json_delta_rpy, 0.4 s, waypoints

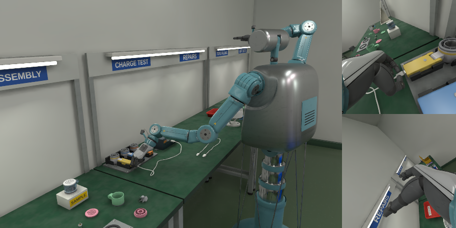R 464 -281 682, 99 15 4, 15 -99 0, 96, tips 15 -12 123, 21 106 124, 4 106 125. L 455 629 23, 32 11 -94, 36 -93 1, 1, tips 15 -34 106, 19 -57 108, 7 -44 66. Base. Camera -622 1308 656, 73 -63 -26, -66 -75 -2

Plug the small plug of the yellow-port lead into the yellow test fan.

{"right": {"position": {"x": 1.1, "y": 0.5, "z": -0.3}}, "left": {"position": {"x": 6.1, "y": 1.8, "z": 2.7}, "rotation": {"roll": -1.1, "pitch": 1.9, "yaw": -0.1}, "grip": 0.00, "thumb": {"thumb_x": 7.0, "thumb_y": -20.0, "thumb_z": -13.0}, "index": {"index_x": 4.0, "index_y": 18.0, "index_z": -13.0}, "middle": {"middle_x": 0.0, "middle_y": 0.0, "middle_z": -1.0}}, "base": {"forward": 0.0, "left": 0.1, "turn_left": 0.0}}
